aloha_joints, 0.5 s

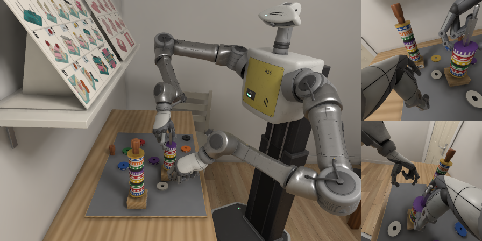R joints 88 52 -105 121 53 -24 73, 547 5 1025, -27 23 -94, 73 69 -4, 31, tips 14 18 124, 16 81 124, 7 49 68, -11 46 60. L joints 36 57 -57 129 32 -62 79, 550 140 965, -9 -33 -94, -99 13 4, 39, tips 13 -13 128, 16 -89 129, 7 -47 80, -11 -43 71. Torso joints 811. Base. Camera 882 816 1569, -38 -82 -44, -92 40 5
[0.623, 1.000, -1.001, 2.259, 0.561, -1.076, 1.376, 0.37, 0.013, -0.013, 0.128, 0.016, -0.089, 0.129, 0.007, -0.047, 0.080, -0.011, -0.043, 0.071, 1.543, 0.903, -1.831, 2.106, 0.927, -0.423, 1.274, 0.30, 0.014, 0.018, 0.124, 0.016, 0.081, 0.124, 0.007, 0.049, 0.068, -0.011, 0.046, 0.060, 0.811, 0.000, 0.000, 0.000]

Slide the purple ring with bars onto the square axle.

[0.623, 1.000, -1.001, 2.259, 0.561, -1.076, 1.376, 0.38, 0.013, -0.013, 0.128, 0.016, -0.089, 0.129, 0.007, -0.047, 0.080, -0.011, -0.043, 0.071, 1.545, 0.904, -1.830, 2.109, 0.928, -0.425, 1.276, 0.36, 0.013, 0.012, 0.129, 0.016, 0.087, 0.127, 0.007, 0.049, 0.068, -0.011, 0.046, 0.060, 0.811, 0.000, 0.000, 0.000]
